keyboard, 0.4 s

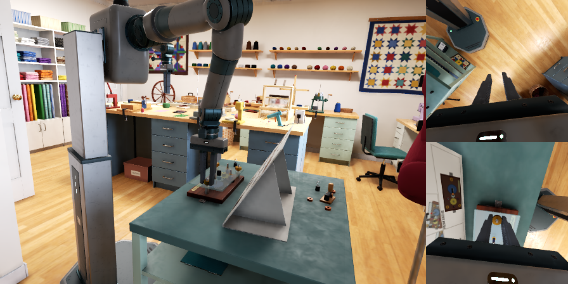R -6 374 920, -1 100 0, -91 0 41, 25. L -289 103 1714, 0 100 0, -46 0 89, 31. Base. Camera 442, 1 24 97, 100 -4 0

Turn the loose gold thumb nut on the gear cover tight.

R> e46 x25
